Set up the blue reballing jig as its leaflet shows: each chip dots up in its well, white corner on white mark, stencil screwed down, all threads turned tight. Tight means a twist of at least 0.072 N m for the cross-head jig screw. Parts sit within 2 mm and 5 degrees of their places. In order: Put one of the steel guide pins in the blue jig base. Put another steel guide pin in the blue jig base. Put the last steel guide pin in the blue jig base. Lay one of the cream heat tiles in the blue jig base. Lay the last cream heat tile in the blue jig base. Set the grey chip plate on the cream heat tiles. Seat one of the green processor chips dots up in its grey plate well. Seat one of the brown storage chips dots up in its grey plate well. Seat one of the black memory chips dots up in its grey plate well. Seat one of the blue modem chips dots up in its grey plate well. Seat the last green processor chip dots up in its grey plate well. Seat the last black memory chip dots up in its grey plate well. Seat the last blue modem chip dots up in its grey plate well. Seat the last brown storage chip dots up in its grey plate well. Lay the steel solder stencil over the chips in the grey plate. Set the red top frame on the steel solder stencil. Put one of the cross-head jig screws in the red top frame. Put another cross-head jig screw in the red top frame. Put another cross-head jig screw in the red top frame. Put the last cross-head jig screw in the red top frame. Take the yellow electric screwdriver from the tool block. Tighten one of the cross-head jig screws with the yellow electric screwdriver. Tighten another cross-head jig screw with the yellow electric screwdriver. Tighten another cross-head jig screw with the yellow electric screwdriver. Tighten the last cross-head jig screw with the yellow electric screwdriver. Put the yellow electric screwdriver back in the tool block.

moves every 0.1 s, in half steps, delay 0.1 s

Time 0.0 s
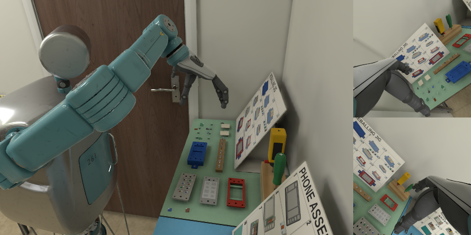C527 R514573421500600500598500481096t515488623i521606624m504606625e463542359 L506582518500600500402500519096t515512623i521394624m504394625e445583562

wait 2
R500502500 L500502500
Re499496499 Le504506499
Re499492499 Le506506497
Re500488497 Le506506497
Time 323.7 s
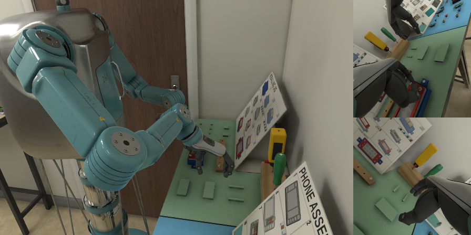C527 R521630413501600500599499487064t516507624i521586625m505586626e466569351 L510643459501600500427501568005t518469607i518442608m507456564e446597533

R503500489500502500500 L592500458t500499499i500497499
L590500457m499500505
L578504461
L549516476m500500502
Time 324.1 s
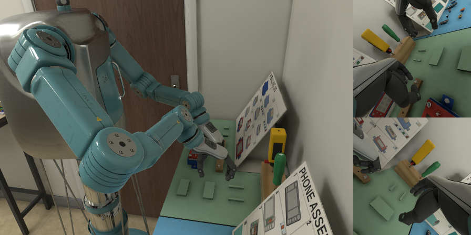C527 R521630411501600500599499486064t516507624i521586625m505586626e465568349 L527643450500600500427500568007t518469606i518437607m506457573e459592521

L521524490
L504520499
hold
hold
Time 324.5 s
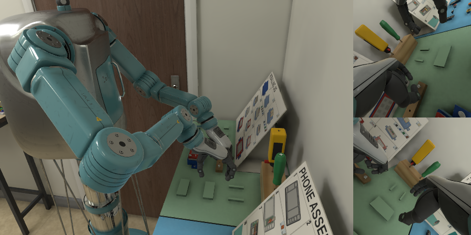C527 R521630411501600500599499486064t516507624i521586625m505586626e465568349 L532647448500600500427500568007t518469606i518437607m506457574e463589514

hold
L499510501
L499520501
L499524501
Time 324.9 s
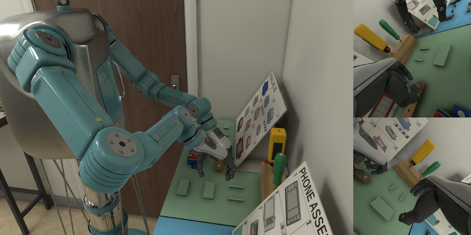C527 R521630411501600500599499486064t516507624i521586625m505586626e465568349 L532648448500600500427500568007t518469606i518437607m506457574e463589514

L500522500
L500514500
hold
hold
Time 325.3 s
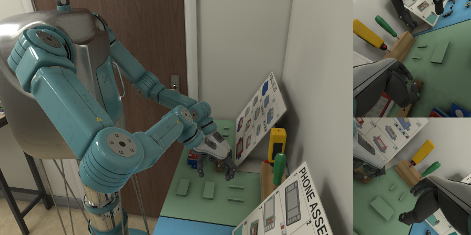C527 R521630411501600500599499486064t516507624i521586625m505586626e465568349 L532652448500600500427501568007t518469606i518437607m506457574e462589513

Lt500498500i500502500
Lt500495500i500505500
hold
Li500505500
Li501505500
Lt500499500i501505500
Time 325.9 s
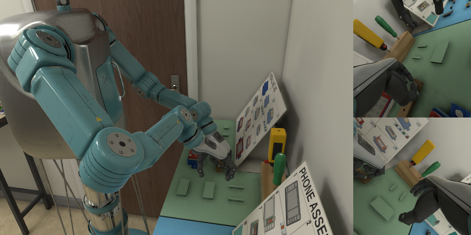C527 R521630411501600500599499486064t516507624i521586625m505586626e465568349 L532652448500600500427500568000t518464606i518442608m507457574e462589513

Lt500499500i501505500
Lt500501500i500501500
Lt500498498i500502498m500500499
Lt501496497i501503497m500500497
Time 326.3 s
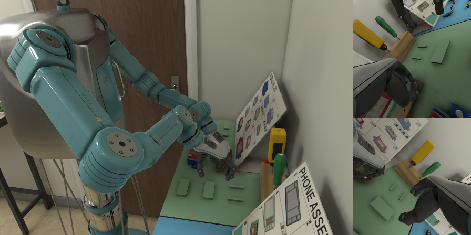C527 R521630411501600500599499486064t516507624i521586625m505586626e465568349 L532652448500600500427501568000t518465607i519446608m507457574e462589513

L500498500t501495497i501504497
L500484500t501494497i501505497m500500497
L499468501m500500497
L496452510m500500497
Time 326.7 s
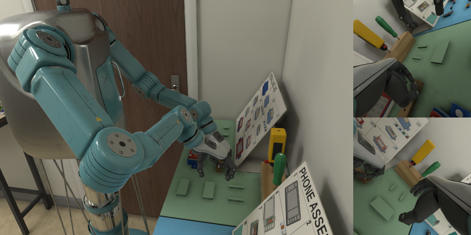C527 R521630411501600500599499486064t516507624i521586625m505586626e465568349 L532651448500600500427501568000t518464606i519446608m507457571e462589513

L487444524m500500497
L473456552
L462478578m500500497
L454494595
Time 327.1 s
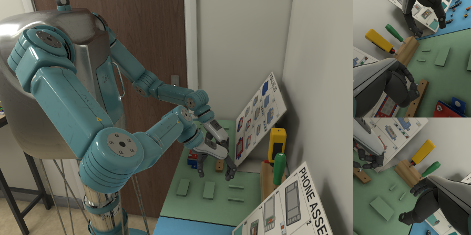C527 R521630411501600500599499486064t516507624i521586625m505586626e465568349 L529641454501600500427501568000t518464606i519446608m507457567e460591522

L452500599m500500497
L451502601
L451502598
L458504588m500499499
